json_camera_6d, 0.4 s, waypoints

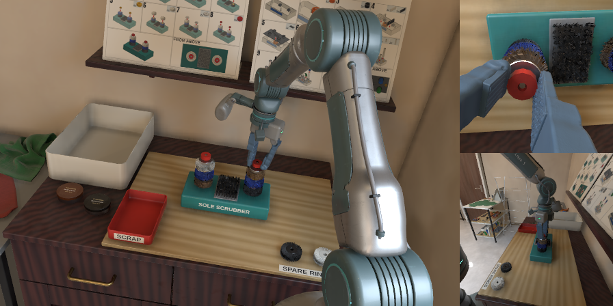R 67 23 1247, -16 82 56, -89 -36 27, 27. Camera 855, 11 -84 -54
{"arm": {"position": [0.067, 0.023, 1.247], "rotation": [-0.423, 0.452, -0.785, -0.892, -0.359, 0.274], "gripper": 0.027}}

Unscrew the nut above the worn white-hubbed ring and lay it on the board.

{"arm": {"position": [0.068, 0.028, 1.237], "rotation": [0.438, 0.530, -0.726, -0.885, 0.115, -0.451], "gripper": 0.001}}
